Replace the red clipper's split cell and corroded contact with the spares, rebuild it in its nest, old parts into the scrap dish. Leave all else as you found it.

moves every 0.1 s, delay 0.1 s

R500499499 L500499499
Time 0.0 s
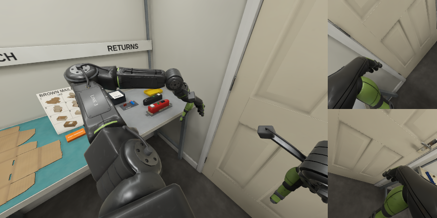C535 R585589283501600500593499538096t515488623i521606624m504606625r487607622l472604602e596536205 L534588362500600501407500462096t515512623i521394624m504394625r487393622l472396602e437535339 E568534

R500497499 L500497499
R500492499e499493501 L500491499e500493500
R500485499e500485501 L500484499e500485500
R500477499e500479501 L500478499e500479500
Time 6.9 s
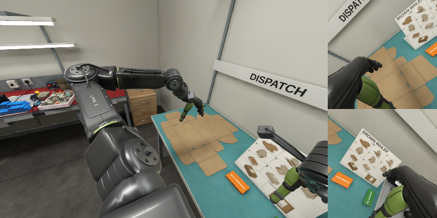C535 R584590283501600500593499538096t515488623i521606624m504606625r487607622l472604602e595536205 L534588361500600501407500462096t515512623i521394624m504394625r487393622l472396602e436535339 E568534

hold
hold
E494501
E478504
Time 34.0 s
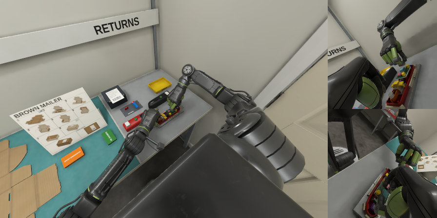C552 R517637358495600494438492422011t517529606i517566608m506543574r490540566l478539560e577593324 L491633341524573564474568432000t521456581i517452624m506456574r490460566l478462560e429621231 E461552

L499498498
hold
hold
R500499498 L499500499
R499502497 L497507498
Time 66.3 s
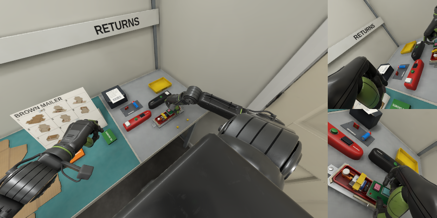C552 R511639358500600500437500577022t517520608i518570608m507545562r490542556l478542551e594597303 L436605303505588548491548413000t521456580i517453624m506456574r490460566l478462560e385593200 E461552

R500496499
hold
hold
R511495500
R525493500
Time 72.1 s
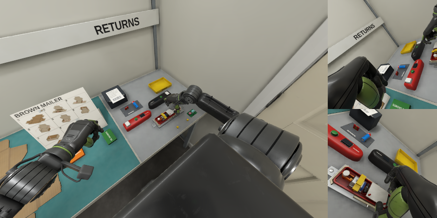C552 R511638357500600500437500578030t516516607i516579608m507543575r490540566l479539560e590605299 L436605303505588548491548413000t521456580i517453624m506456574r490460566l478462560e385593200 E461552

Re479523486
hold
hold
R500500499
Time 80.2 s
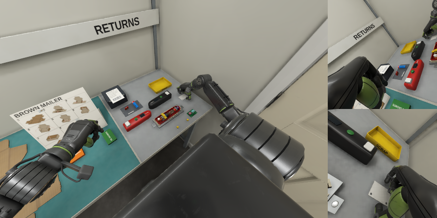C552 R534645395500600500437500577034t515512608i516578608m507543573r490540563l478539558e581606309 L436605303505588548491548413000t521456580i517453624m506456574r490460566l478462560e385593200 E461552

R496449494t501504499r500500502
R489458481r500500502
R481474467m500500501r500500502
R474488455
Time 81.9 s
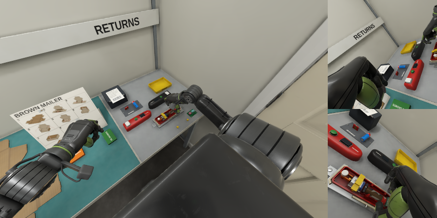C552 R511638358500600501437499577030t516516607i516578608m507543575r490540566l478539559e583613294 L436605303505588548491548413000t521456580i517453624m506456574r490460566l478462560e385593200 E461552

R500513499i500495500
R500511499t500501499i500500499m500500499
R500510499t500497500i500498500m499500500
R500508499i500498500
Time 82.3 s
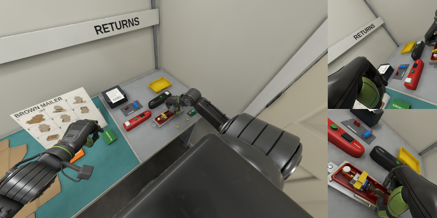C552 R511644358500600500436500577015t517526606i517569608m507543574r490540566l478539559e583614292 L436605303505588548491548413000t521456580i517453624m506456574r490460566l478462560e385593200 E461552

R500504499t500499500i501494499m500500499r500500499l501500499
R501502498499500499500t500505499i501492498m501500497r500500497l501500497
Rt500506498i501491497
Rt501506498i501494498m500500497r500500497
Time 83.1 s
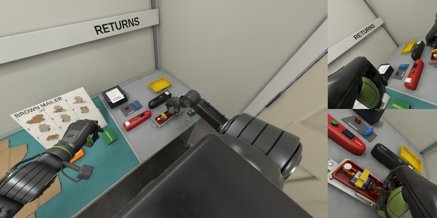C552 R511646358500600500437500577007t517530605i519559606m507543569r490540561l479540555e582615291 L436605303505588548491548413000t521456580i517453624m506456574r490460566l478462560e385593201 E461552

R500497500i500498500m500500497l500501498
R500495500t500502500i500496499m500501498
R500494499r500502499l500501499
R500492498t500503499
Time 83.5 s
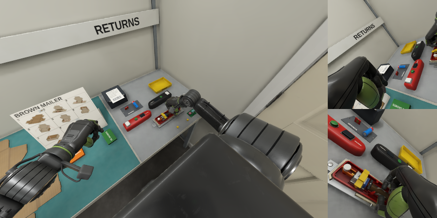C552 R511645358500600500437500577007t517529606i518558607m507543565r490541558l479540553e583615292 L436605303505588548491548413000t521456580i517453624m506456574r490460566l478462560e385593200 E461552

R500490499t500503499i500498500
R500486500i500498500
R500483500t500502500
R500481499t500504501i500497501m500499509r500498509l500498507
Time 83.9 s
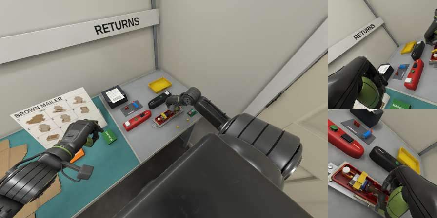C552 R511640358501600500437500577002t517533605i519555606m507544565r490542558l478541553e583613294 L436605303505588548491548413000t521456580i517453624m506456574r490460566l478462560e385593200 E461552

R500488499
Rt500504501i500497501
Rt500504500
R500500499t500493500i498512500
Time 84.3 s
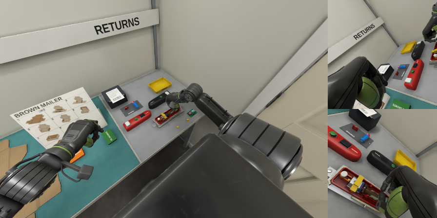C552 R511636358500600500437500577000t517536606i519552608m507543573r490540566l478539559e583613295 L436605303505588548491548413000t521456580i517453624m506456574r490460566l478462560e385593200 E461552

R500504499t500490502i498515500
R500507498t500490502
Rt500495500
hold
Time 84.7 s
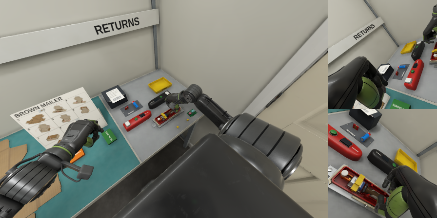C552 R511639358500600500437501577012t517528608i517566608m507543574r490540566l478539559e583613294 L436605303505588548491548413000t521456580i517453624m506456574r490460566l478462560e385593200 E461552

hold
hold
R500505499t500501500i500499500r500500499
R500510499t500504499i501496499m500500498r500500498l501501498
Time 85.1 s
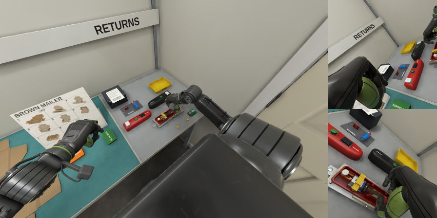C552 R511639358500600500437500577013t518527606i517567608m507543574r490540566l478539559e583613294 L436605303505588548491548413000t521456580i517453624m506456574r490460566l478462560e385593200 E461552

R500512499t500502499i500498499m499500500r500500499l501500500
R500510499t500501500i500500501r500500501
R500510499t500499501i500501501r500500501
R500509499
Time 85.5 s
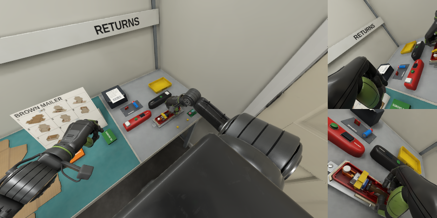C552 R511644358500600500437500577010t518529606i518565608m506543574r490540566l479539559e583614292 L436605303505588548491548413000t521456580i517453624m506456574r490460566l478462560e385593200 E461552

R500505498t500499500
hold
R500503498i499501501
hold
Rt500505500i500497501
Rt500501500
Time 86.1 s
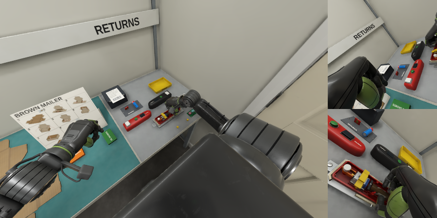C552 R511645359500600501437499577010t517528606i518565607m506543574r490540566l479539559e583615292 L436605304505588548491548413000t521456580i517453624m506456574r490460566l478462560e385593201 E461552

Ri500496501
hold
Ri500496501
Ri500496501
Rt500502499i500499500
Rt500505498i500498499m501501498r500500497l500501498
Rm501500497l500500497
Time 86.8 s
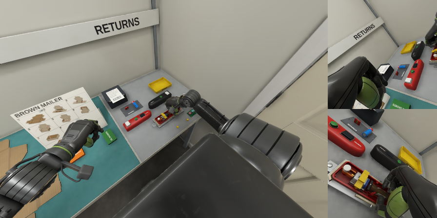C552 R511645359500600501437499577009t517528607i518563607m506543574r490540566l479539559e583615292 L436605304505588548491548413000t521456580i517453624m506456574r490460566l478462560e385593201 E461552

Rm500500497
Rm500500497r500500497l500500498
Ri500498500m500500497l501501498
Rm500500497r500500497l501501498
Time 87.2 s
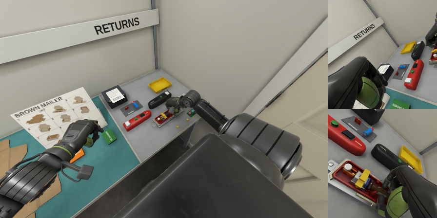C552 R511646358500600500437500577007t517530606i518561606m506543570r490540562l479539556e583615292 L435605304505588548491548413000t521456580i517453624m506456574r490460566l478462560e385593201 E461552

Rm500500497r500500497l500501498
hold
Rm500501498r499501498l500501499
R500502499
R501502498l500500499
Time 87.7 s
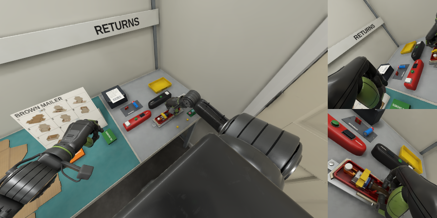C552 R511646358500600500437500577006t517532606i518561606m506544566r490541559l479541554e583615292 L435605304505588548491548413000t521456580i517453624m506456574r490460566l478462560e385593201 E461552

hold
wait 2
R500500499
R501499499
R501498499t501502500i501496500r500501500
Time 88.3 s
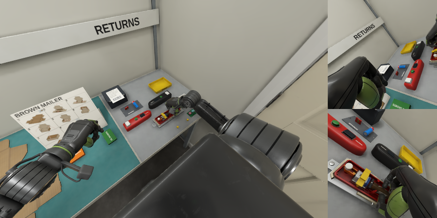C552 R512645358500600500437500577006t517532606i518562607m506544565r490541558l478541553e583615291 L436605303505588548491548413000t521456580i517453624m506456574r490460566l478462560e385593201 E461552

R500497499
R500496499
R500495498t500504498i500496498
R500494499
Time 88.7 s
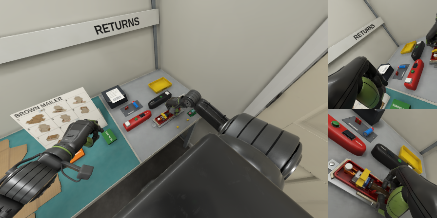C552 R512645357500600500437500577006t518532607i519561608m506544565r490542558l478541553e583614291 L436605303505588548491548413000t521456580i517453624m506456574r490460566l478462560e385593200 E461552

R500493499
R500491499
R500489499
R500488500
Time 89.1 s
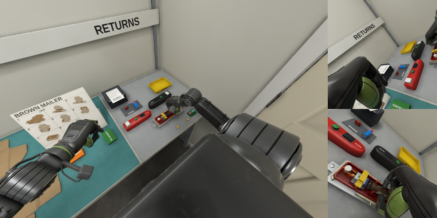C552 R512641357500600500437500577006t518532607i518561608m506544565r490542558l478541553e584614292 L436605303505588548491548413000t521456580i517453624m506456574r490460566l478462560e385593200 E461552

R500489499
R500493499
hold
hold
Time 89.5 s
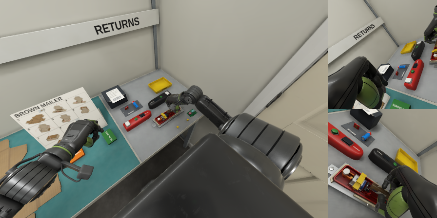C552 R512639357500600500437500577006t518532607i518561608m506544565r490542558l478541553e584613294 L436605303505588548491548413000t521456580i517453624m506456574r490460566l478462560e385593200 E461552

hold
R500486499
R500474501
R497471511501503501500
R494477523502506501500
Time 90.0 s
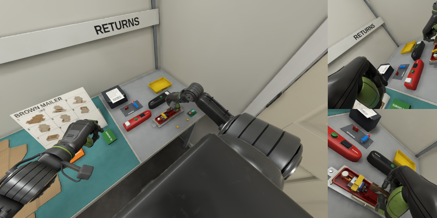C552 R512633358500600500437500577006t518532607i518561608m506544565r490542558l478541553e584612296 L436605303505588548491548413000t521456580i517453624m506456574r490460566l478462560e385593200 E461552

R491487535503510501500
R490495544503513501500
R489498548504514501500
R488499548505513501500
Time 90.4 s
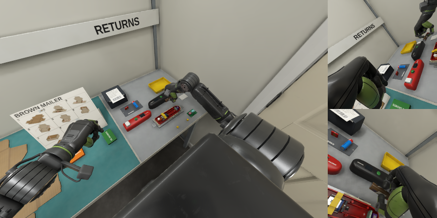C552 R508628372499600503448497585006t518532607i518561608m506544565r490542558l478541553e576611307 L436605303505588548491548413000t521456580i517453624m506456574r490460566l478462560e385593200 E461552

R488499548505513502500
R488499548504514502500
R488499548504514501500
R488499548505514501500
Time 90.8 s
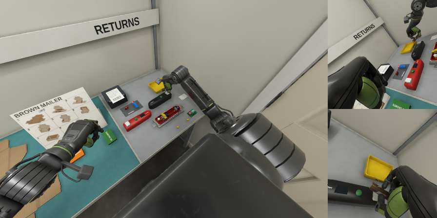C552 R504627393498600509466491594006t518532607i518561608m506544565r490542558l478541553e563611316 L436605303505588548491548413000t521456580i517453624m506456574r490460566l478462560e385593200 E461552

R488499548505514501500
R487499548505514501500
R488500547505514502500
R489504543505513502500
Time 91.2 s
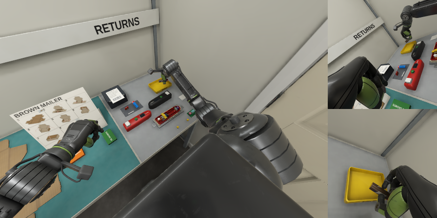C552 R499627415499599515486485598006t518532607i518561608m506544565r490542558l478541553e547607325 L436605303505588548491548413000t521456580i517453624m506456574r490460566l478462560e385593200 E461552

R492515531504509501500
R495525518503505500500
R498528507
R499524501
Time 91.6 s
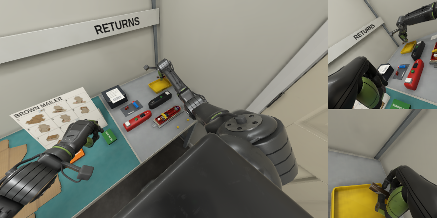C552 R496633429500598519500481598006t518532606i518561608m506544565r490542558l478541553e535601330 L436605303505588548491548413000t521456580i517453624m506456574r490460566l478462560e385593200 E461552

R500514499
R500504498
hold
R500499498
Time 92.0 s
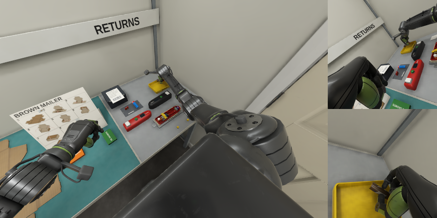C552 R495640430500598520500480598006t518532606i518561608m506544565r490542558l478541553e534602329 L436605303505588548491548413000t521456580i517453624m506456574r490460566l478462560e385593200 E461552

R501500498
R504505496
R507509494
R506511495
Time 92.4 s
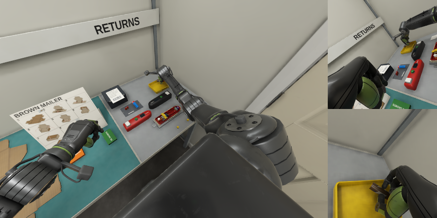C552 R496642429500598520500480598006t518532606i518561608m506544565r490542558l478541553e535604328 L436605303505588548491548413000t521456580i517453624m506456574r490460566l478462560e385593200 E461552

R503509498t499503499i501495498
R500506499
R500503499
R500501499
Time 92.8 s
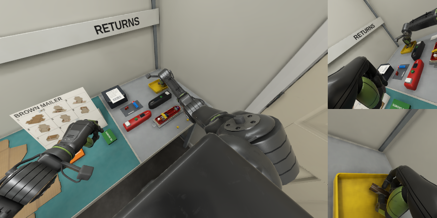C552 R497646429500598520500480598006t517532607i518561608m506544565r490542558l478541553e535605328 L436605303505588548491548413000t521456580i517453624m506456574r490460566l478462560e385593200 E461552

R500501498500501500500
hold
R500500499500500500500
R500500499
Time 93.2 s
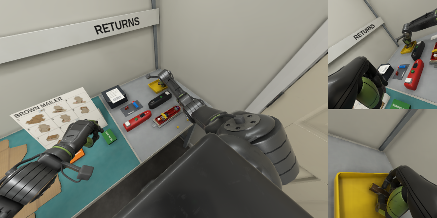C552 R497647429500598520501480598006t517531607i518560607m506544565r490542558l478541553e535605328 L436605303505588548491548413000t521456580i517453624m506456574r490460566l478462560e385593200 E461552

hold
Ri500497499
Rt500501500i500499500
Rt500499500i500501500
Rt500496501i500503500
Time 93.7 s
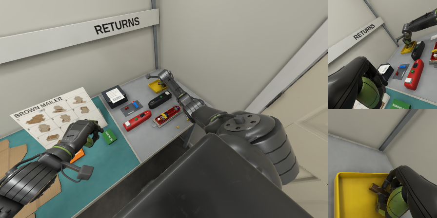C552 R497647429500598520501480598006t516531607i518561608m506544565r490542558l478541553e535605328 L436605303505588548491548413000t521456580i517453624m506456574r490460566l478462560e385593200 E461552

Rt500494500i500506500
Rt500493500i499509500m500499504r500500502l500500502
Rm500500506
Rt500498499i499504500m500500506r500497504l501499505
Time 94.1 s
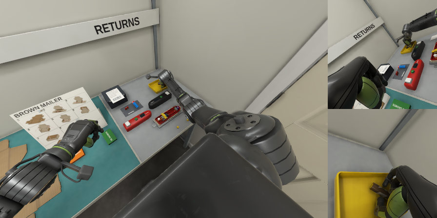C552 R497647429500598520501480598016t516525607i518568608m506544567r490542559l478541554e535605327 L436605303505588548491548413000t521456580i517453624m506456574r490460566l478462560e385593200 E461552

Rm500500505r500498504
Rl501499504
R500496499r500500502l500500502
R500485499m500500501r500500502
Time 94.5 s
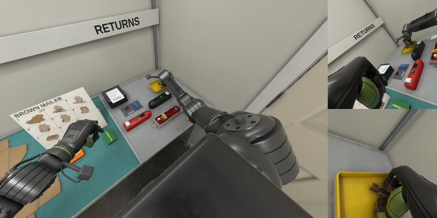C552 R497647429500598520501480598018t516524606i517570608m506543573r490540564l479539558e535605327 L436605303505588548491548413000t521456580i517453624m506456574r490460566l478462560e385593200 E461552

R500471499r500500502l500500501
R502459496
R504455491499499500500
R508466476498493499500
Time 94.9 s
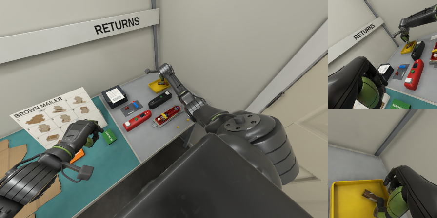C552 R498634428500598520501480598018t516524606i517570608m506544574r490540566l478539560e536604328 L436605303505588548491548413000t521456580i517453624m506456574r490460566l478462560e385593200 E461552

R513481461497487499500
R517493450495484499500
R519497446495483498500e548511479
R519499444495482498500
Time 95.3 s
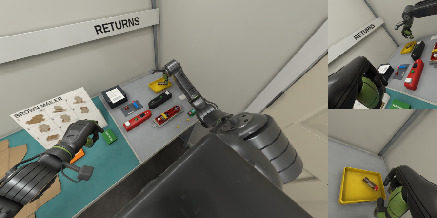C552 R503627411499599515483485597018t516524606i517570608m506544574r490540566l478539560e550608323 L436605303505588548491548413000t521456580i517453624m506456574r490460566l478462560e385593200 E461552

R519499443494482498500
R519500443494483499500
R519500444494483499500
R519499444494482498500
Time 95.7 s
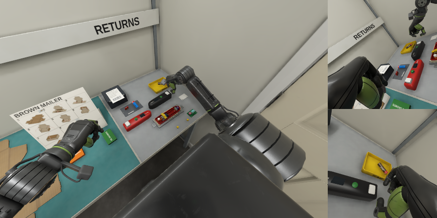C552 R511627387498600508458492590018t516524606i517570608m506544574r490540566l478539560e570610313 L436605303505588548491548413000t521456580i517453624m506456574r490460566l478462560e385593200 E461552

R518500446495483498500
R514509455496486499500
R510519468496490499500
R506524483
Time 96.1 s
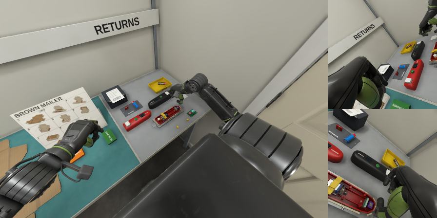C552 R517630367500600502439498579018t516524606i517570608m506544574r490540566l478539560e585609301 L435605303505588548491548413000t521456580i517453624m506456574r490460566l478462560e385593200 E461552

R502523494
R500514498
R500504499
hold
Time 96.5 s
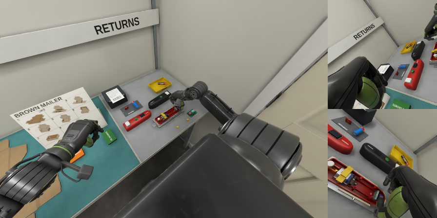C552 R518638364500600500437500577018t516524606i517570608m506544574r490540566l478539560e586610295 L435605303505588548491548413000t521456580i517453624m506456574r490460566l478462560e385593200 E461552

hold
R500505499
R500512499
R500513499
R500511498
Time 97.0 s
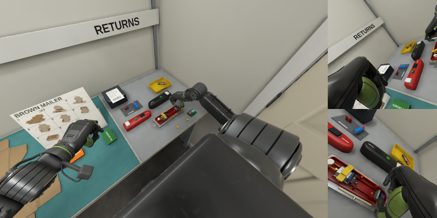C552 R518641364500600500437500577018t516524606i517570608m506544574r490540566l478539560e586611294 L436605303505588548491548413000t521456580i517453624m506456574r490460566l478462560e385593200 E461552

R500507498
R500503499
hold
hold
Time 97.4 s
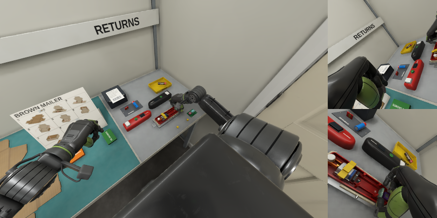C552 R518644364500600500437500577018t516524606i517570608m506544574r490540566l478539560e586612293 L436605303505588548491548413000t521456580i517453624m506456574r490460566l478462560e385593200 E461552

hold
Rt501505500i501495500
hold
Ri501495500
Rt500498500i500495500
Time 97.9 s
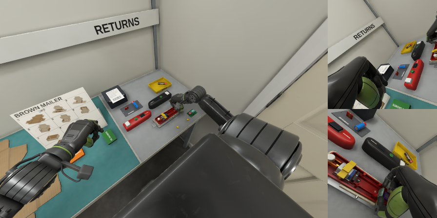C552 R518644364500600500437500577013t517527606i518566608m506544574r490540566l478539560e586612293 L436605303505588548491548413000t521456580i517453624m506456574r490460566l478462560e385593200 E461552

Ri500495500
Ri500495500
Ri501495500
Rt500502499i500499499
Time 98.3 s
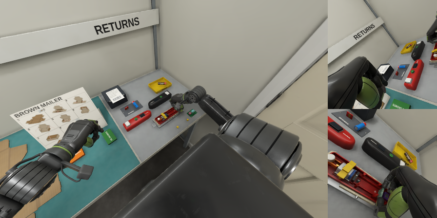C552 R518644364500600500437500577013t517524607i518561608m506544574r490540566l478539560e586612293 L436605303505588548491548413000t521456580i517453624m506456574r490460566l478462560e385593200 E461552

Rt500505499i500498498m500500498r500501498l501500498
Rt501507498i501496497m500500497r500500497
R500498499t501505499m500500497l501500497
R500497499t500505498i501493497m500500497r500500497
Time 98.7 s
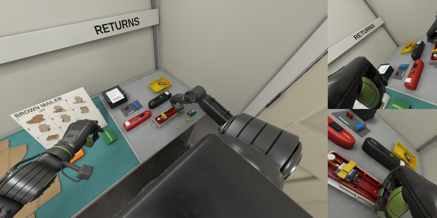C552 R518644364500600500437500577010t517527607i518562608m506544572r490540564l479539558e586612293 L435605303505588548491548413000t521456580i517453624m506456574r490460566l478462560e385593200 E461552

R499495499t500504498i501493497m500500497r500500497l501500497
R499493499m500500497
R499490499m500500497r500500497l500500498
R500486500m500500497l500500498
